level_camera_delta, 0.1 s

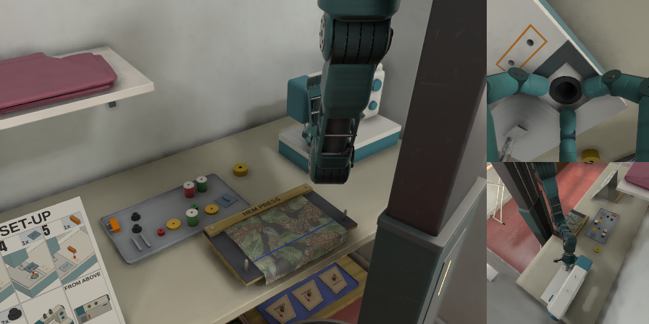R 243 697 1125, -1 100 0, -63 0 -78, 36, tips 0 -30 136, 21 12 137, -21 12 137. Base. Camera 771, -1 55 83, 100 2 0

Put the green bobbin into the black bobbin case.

R497495498500500500509t500498500i505503500m494503500 B500500500
